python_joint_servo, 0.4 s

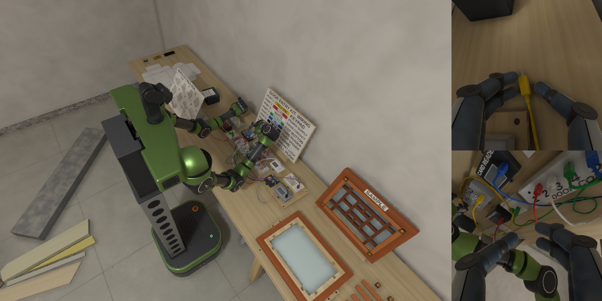R joints -13 31 91 57 -83 166, 593 79 178, -26 57 -78, -62 -72 -32, 23, tips 0 -20 146, 12 19 147, -12 19 146. L joints 7 37 58 -28 -60 152, 721 439 21, -12 70 -71, 96 -11 -27, 21, tips 0 19 145, 12 -20 147, -12 -19 147. Torso joints 558. Base. Camera -105 -755 1360, 33 52 -79, 85 -53 0
right.servo_j([-0.227, 0.549, 1.585, 0.991, -1.441, 2.891])
right.gripper.move(0.023)
right.move_thumb(0.000, -0.020, 0.146)
right.move_index(0.012, 0.019, 0.147)
right.move_middle(-0.012, 0.019, 0.146)
left.servo_j([0.115, 0.652, 1.012, -0.485, -1.041, 2.657])
left.gripper.move(0.021)
left.move_thumb(0.000, 0.019, 0.145)
left.move_index(0.012, -0.020, 0.147)
left.move_middle(-0.012, -0.019, 0.147)
torso.move(0.558)
base.move(0.000, 0.000, 0.000)

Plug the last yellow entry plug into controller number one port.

right.servo_j([-0.227, 0.551, 1.583, 0.991, -1.441, 2.891])
right.move_thumb(0.000, -0.021, 0.146)
left.servo_j([0.115, 0.652, 1.003, -0.488, -1.042, 2.658])
left.gripper.move(0.013)
left.move_thumb(0.000, 0.015, 0.146)
left.move_index(0.012, -0.014, 0.147)
left.move_middle(-0.012, -0.014, 0.147)
